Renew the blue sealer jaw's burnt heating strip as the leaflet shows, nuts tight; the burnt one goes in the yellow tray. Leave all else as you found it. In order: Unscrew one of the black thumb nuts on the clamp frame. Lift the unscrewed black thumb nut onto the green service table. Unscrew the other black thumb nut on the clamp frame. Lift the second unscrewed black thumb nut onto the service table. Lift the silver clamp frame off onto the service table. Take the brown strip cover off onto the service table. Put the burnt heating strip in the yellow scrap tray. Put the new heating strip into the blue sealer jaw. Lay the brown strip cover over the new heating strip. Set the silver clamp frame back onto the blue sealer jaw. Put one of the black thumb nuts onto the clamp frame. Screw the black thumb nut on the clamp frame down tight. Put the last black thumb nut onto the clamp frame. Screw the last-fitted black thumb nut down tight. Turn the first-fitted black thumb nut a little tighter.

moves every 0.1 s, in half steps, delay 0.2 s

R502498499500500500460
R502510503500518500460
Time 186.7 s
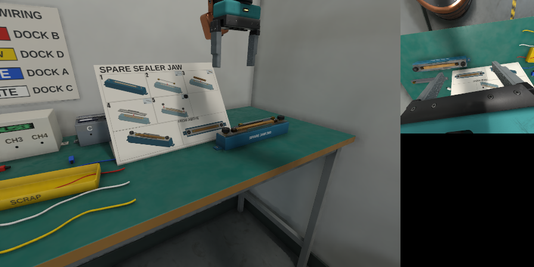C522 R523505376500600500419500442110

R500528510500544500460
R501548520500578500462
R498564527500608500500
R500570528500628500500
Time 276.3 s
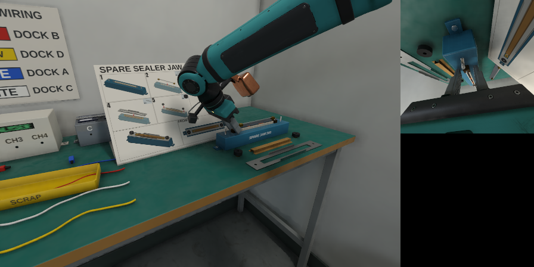C522 R531556399555578531451500587014

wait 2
R502476499
R500456497500498500500
R486440486500484500500
R471440470500464500500
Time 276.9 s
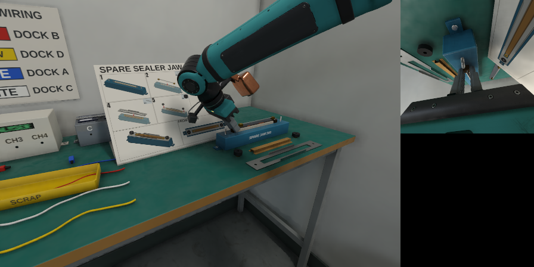C522 R530553399555578531451500587013

R461448431500434500500
R461456396500410500500
R476464363501392502500
R488470346501382502500
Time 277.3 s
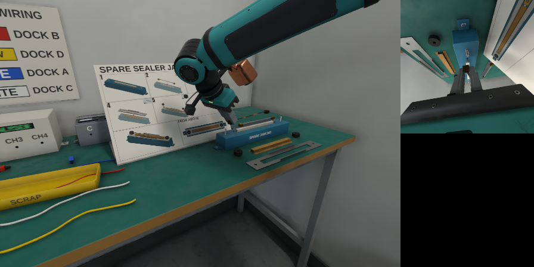C522 R525546391545578544429501571013

R490478339500374503500
R479484338498368501500
R447490350498360501500
R413494368498358501500
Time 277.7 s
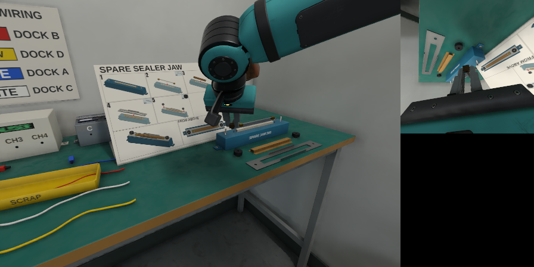C522 R522542367509578562401501513013

R379496399500368503500
R356498428498380504500
R343500456499396506500
R338500476498408504500
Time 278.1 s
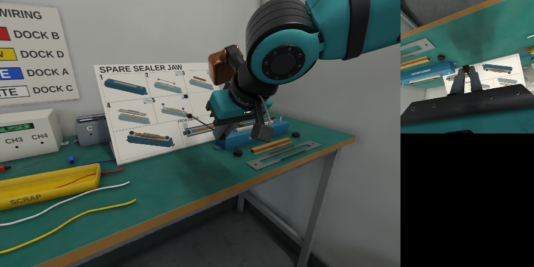C522 R507542350467578552417502444013

R333502489501416504500
R329504498500422503500
R325508501501424504500
R323512505498426504500
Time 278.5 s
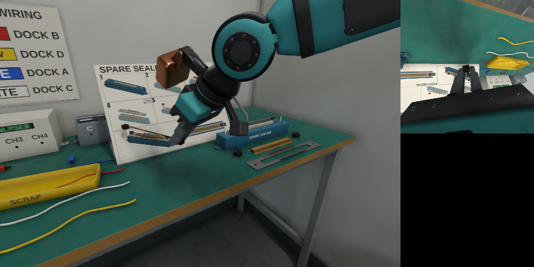C522 R478543347445579527457501410013

R324516507498428504500
R326520506498428504500
R329530500500428503500
R338544496500428503500
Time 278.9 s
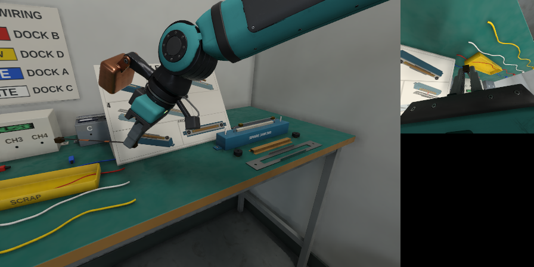C522 R454545347439579507489500401013

R364556490498432504500
R404562489498440504500
R445552492498456504500
R476532496
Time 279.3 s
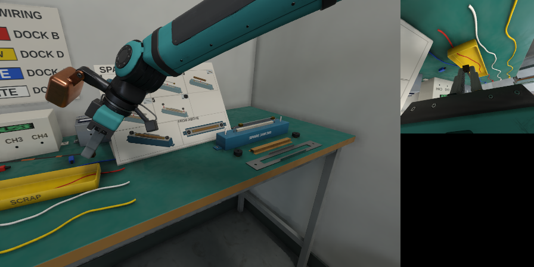C522 R430554346440578482529500404013

hold
hold
hold
hold
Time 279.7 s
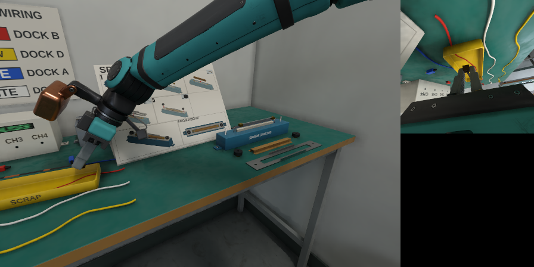C522 R428557346441578477537500407013

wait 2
R500518497500498500500
R499540496
R499552496
R500548497
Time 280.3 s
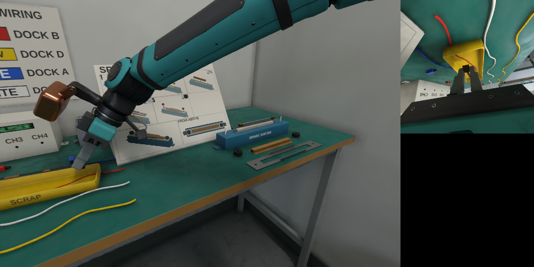C522 R428558346441578477537500407013

R502530499
R502514499500500500515
hold
hold
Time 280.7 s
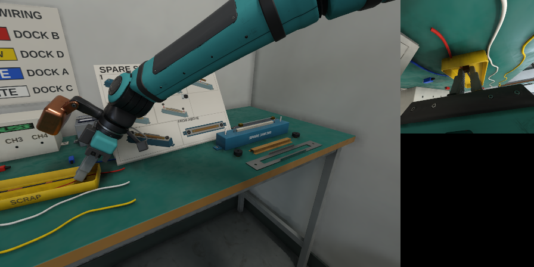C522 R427566345442578477537500407013

hold
hold
R503498500
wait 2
R504476499
R506454501
R516436510500508500500
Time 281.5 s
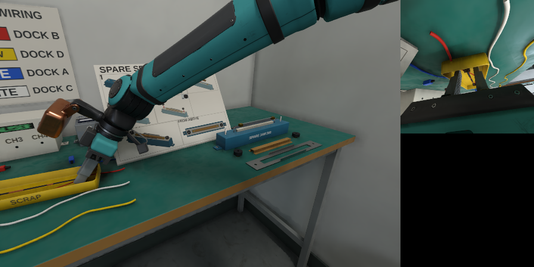C522 R427566345442578477537500407028

R534432527500518500500
R567436552498532501500
R598442573500544503500
R625452590501556502500
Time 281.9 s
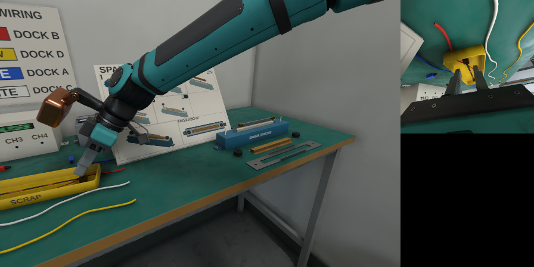C522 R431557348440578481531500405028

R637460595501562502500
R646468596500568500500
R650474595500570500500
R653478596502574499500
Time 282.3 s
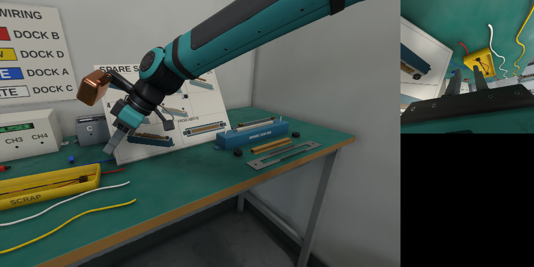C522 R451550363436577500500499400028

R656480596502576499500
R657482595503578500500
R658484596503580500500
R658486599503584500500
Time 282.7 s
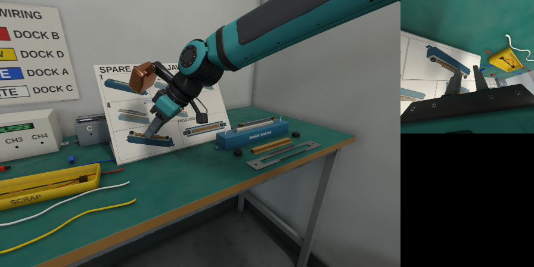C522 R474547377441577524461499408028

R658486602502586499500
R657488605502586499500
R657490608503586498500
R654492610503588498500
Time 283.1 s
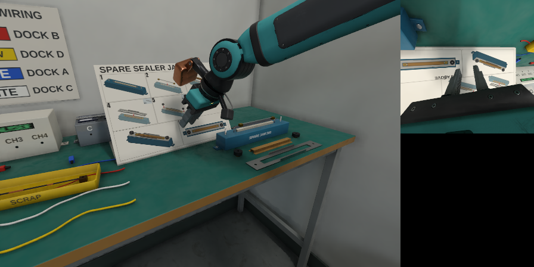C522 R496546391454577544429498429028

R651492613503588498500
R649494617503590498500
R646496619503588498500
R644498620503588498500
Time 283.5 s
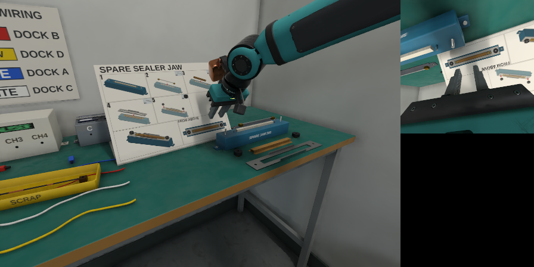C522 R519545408479577560405499468028

R640502621503586498500
R637504621505584496500
R634506621502584496500
R634510621502582496500
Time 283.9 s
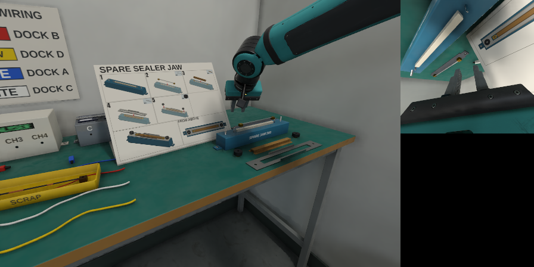C522 R541545426508577563401499514028

R633514619502578496500
R633520616502574496500
R632526612502572496500
R629538604500568497500
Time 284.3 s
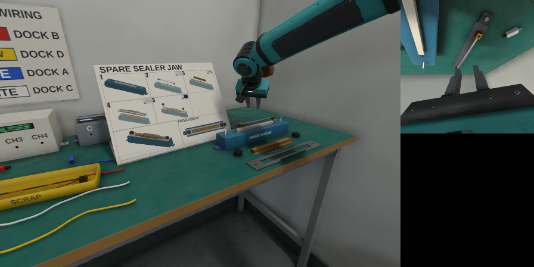C522 R561547445534577554416499554028

R621550595500562497500
R596558572500550497500
R567558549500538497500
R537542524500524497500
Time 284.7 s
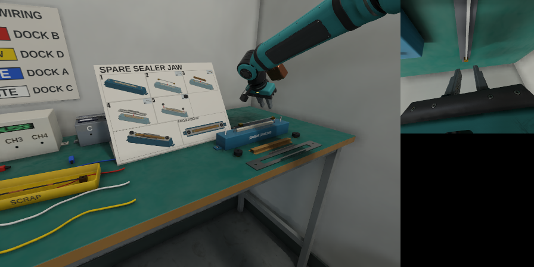C522 R581553461551576539440500580028

hold
hold
hold
hold
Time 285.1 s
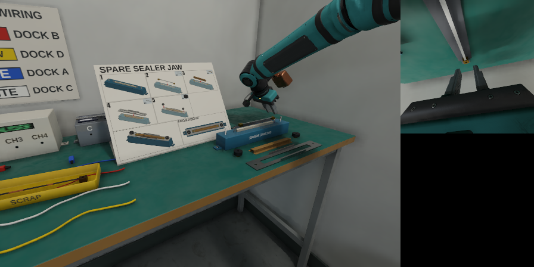C522 R587560466557576532451500587028

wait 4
R498498497
hold
hold
hold
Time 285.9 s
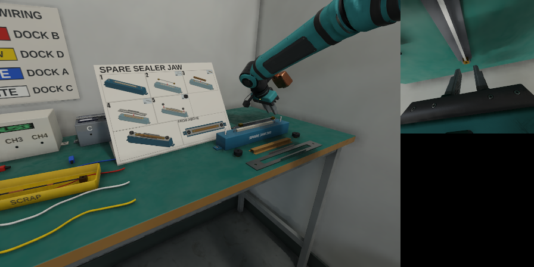C522 R587560466557576532451500587028

hold
R507508502
R511522507
R513532507502500499500
R509536505
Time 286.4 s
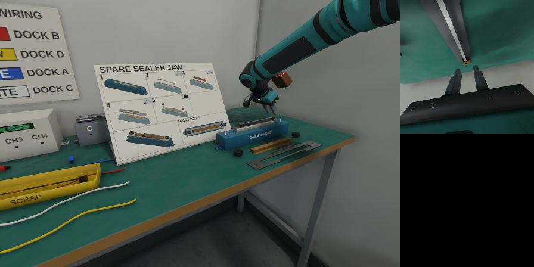C522 R588561466557576532451500587028

R506524501
R502512499
hold
hold
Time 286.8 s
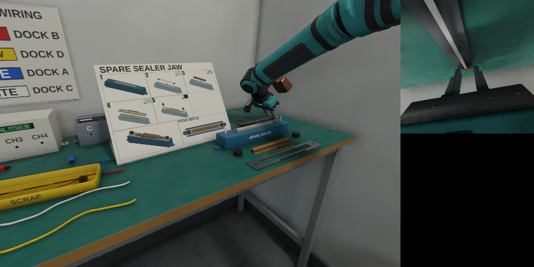C522 R589566467557575532451500587028

R499498498500500500472
hold
hold
hold
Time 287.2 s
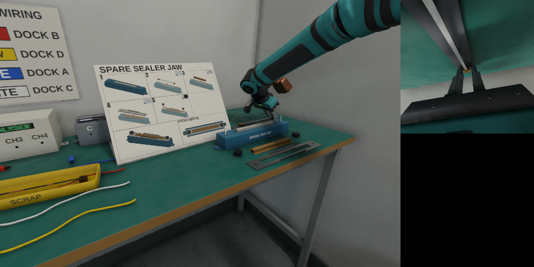C522 R589566467557575532451500587013

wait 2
R498470491
R494444479
R481420444
R467414404
R456426367
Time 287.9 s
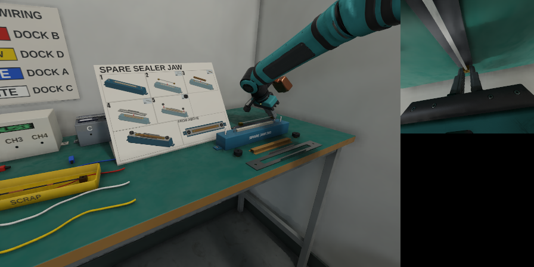C522 R589562466558575532451500587013

R448442347
R446464339
R447480340
R455496362
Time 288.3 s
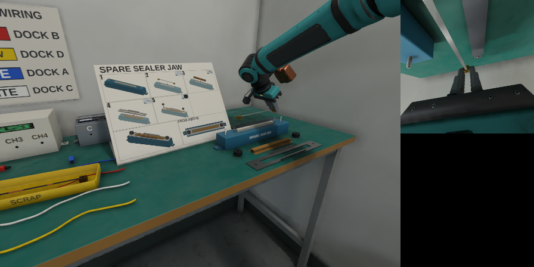C522 R582551447558575533451500587013

R465504392
R479508432
hold
hold
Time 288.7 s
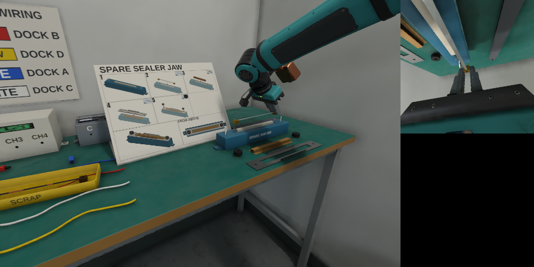C522 R575550426558575533451500587013

hold
hold
hold
hold
R499502498
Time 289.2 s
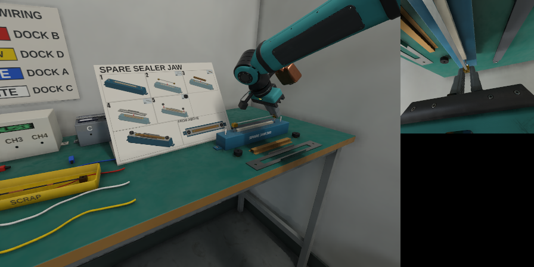C522 R574551423558575532451500587013

R499508498
R500516497
R502520499
R502522499
R502522499
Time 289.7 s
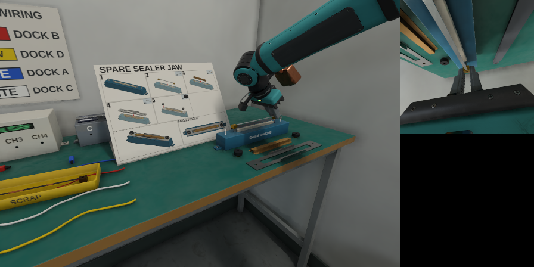C522 R574553423558575532451500587013

R500516497
hold
R500502497
hold
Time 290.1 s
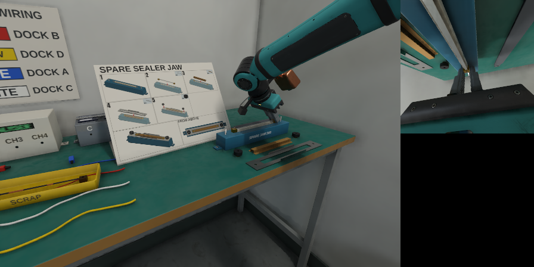C522 R574556423558575532451500587013

hold
R502500499500500500515
hold
hold
hold
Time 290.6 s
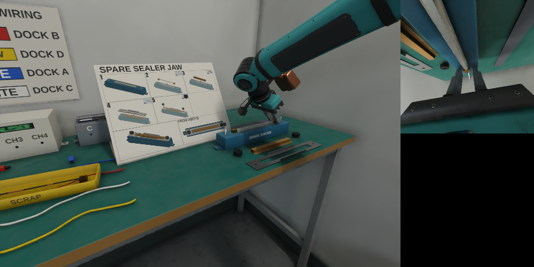C522 R574557423558575532451500587028

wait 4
R502496499
hold
hold
R500480497
R497466492
R482460471
R464468445500500503500
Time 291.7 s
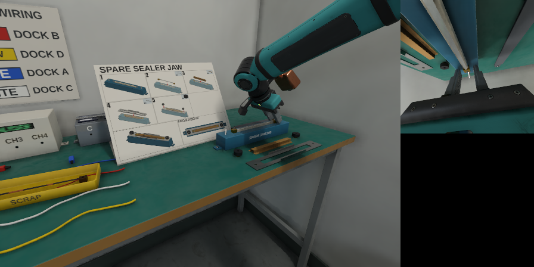C522 R574554423557575532451500587028

R440486415
R425500393
R415516381498500504500
R412526376
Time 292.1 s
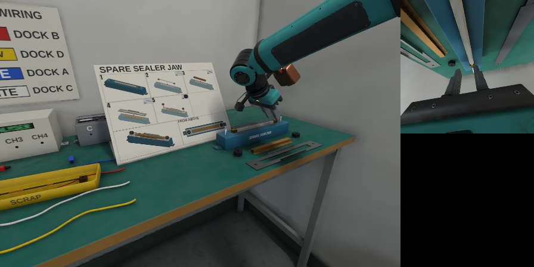C522 R566551413557576532451500587028

R414534379
R419538385497500502500
R434538404
R452534426497500502500
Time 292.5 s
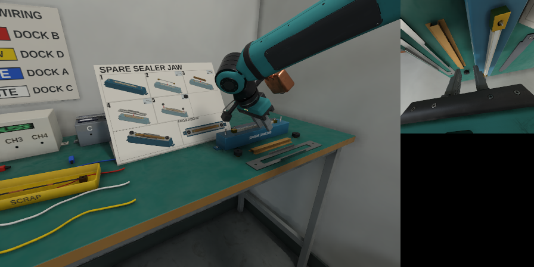C522 R553556394556577532451499587028

R472522456
R487512477
hold
hold
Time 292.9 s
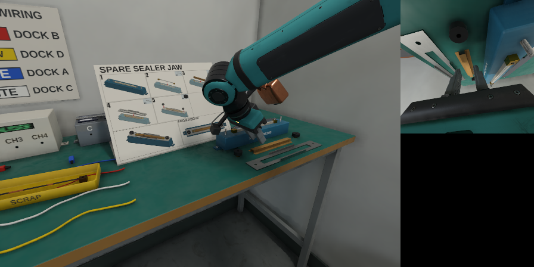C522 R546560385555577531451500587028

hold
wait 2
R526502513
R552508527
R579512542
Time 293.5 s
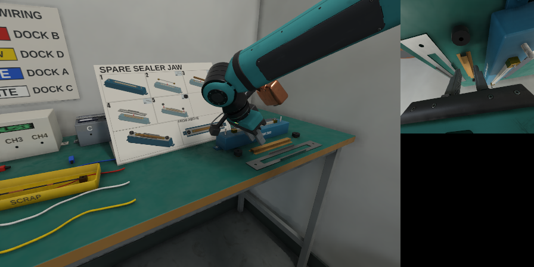C522 R546561385555578531451500587028

R590516549
R576524542
R554534529
R530528515
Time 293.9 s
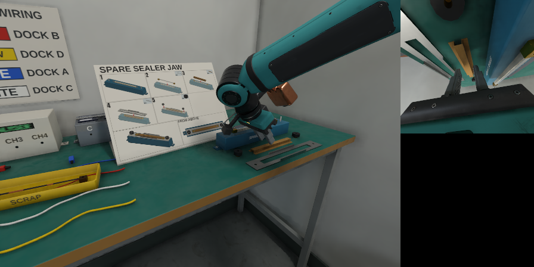C522 R559563392555578531451500587028

hold
hold
hold
hold
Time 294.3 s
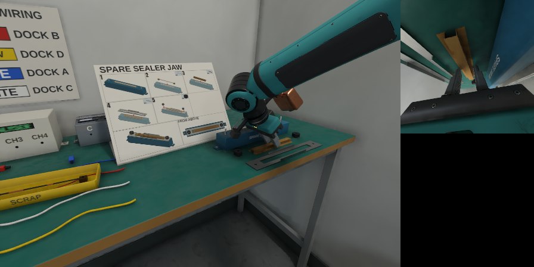C522 R562567394555578531451500587028

R500498500500500500472
hold
hold
R502498499
hold
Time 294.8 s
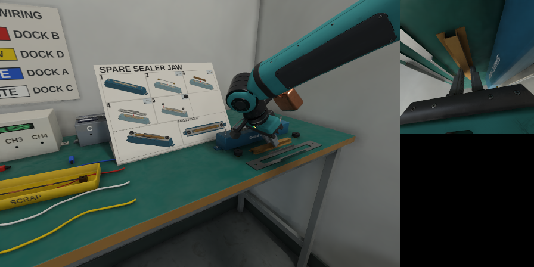C522 R562567394555578531451500587014

hold
R500478500
R498454504
R488426520
R478410540
R463416565
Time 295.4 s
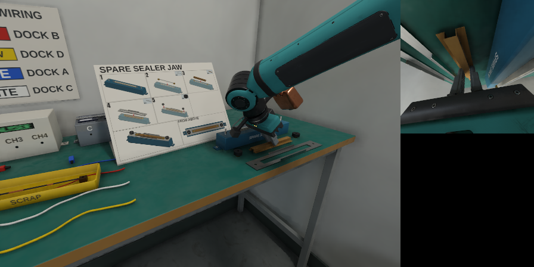C522 R562562395555578531451500587013

R453434583
R455466582
R464488567
R477500541
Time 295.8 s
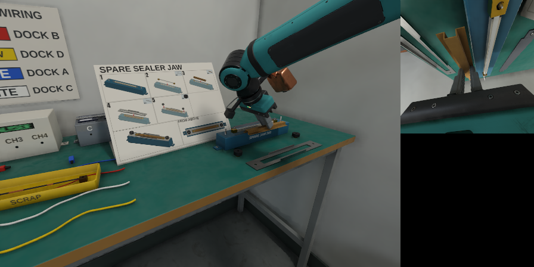C522 R556552404555578530451500587013

hold
hold
hold
hold
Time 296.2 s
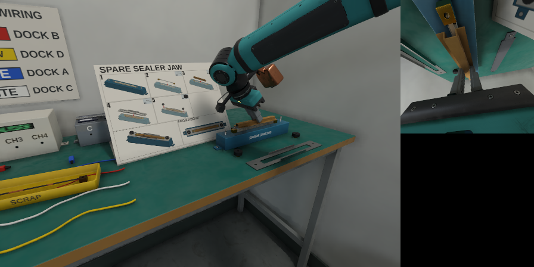C522 R552551411555578531451500587013

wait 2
R502506499
R502514499
R502522499
R502526499
R502520499
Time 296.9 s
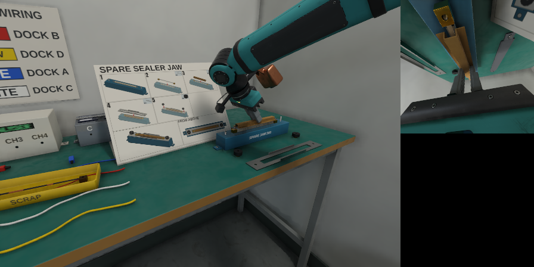C522 R552553411555578531451500587013

R502512499
hold
hold
hold
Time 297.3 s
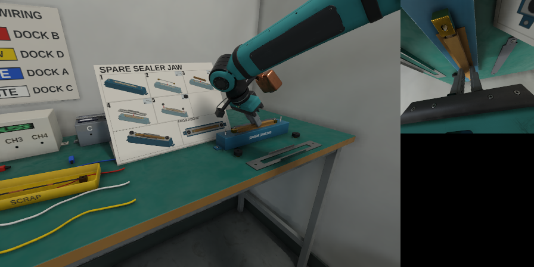C522 R552556411555578531451500587013

hold
R502500499500500500515
hold
hold
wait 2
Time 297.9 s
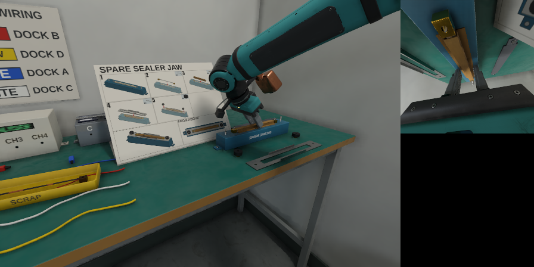C522 R552556411555578531451500587028

hold
R502478496
R505464491
R517458466
R530470438
R545494403
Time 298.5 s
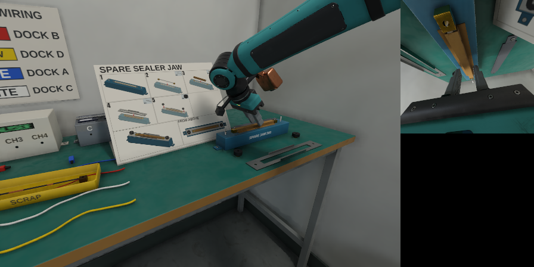C522 R553552409555578531451500587028

R554514381501502502532
R560534370
R559544374
R549546395
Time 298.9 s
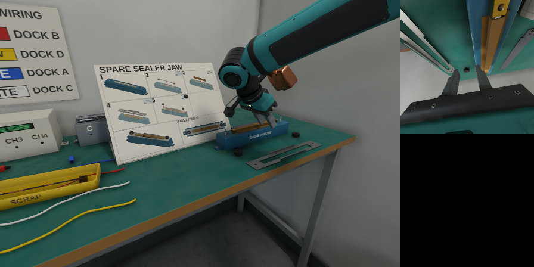C522 R561554391555578531451499587060

R536542420
R523528451
R511516476497500500500
hold
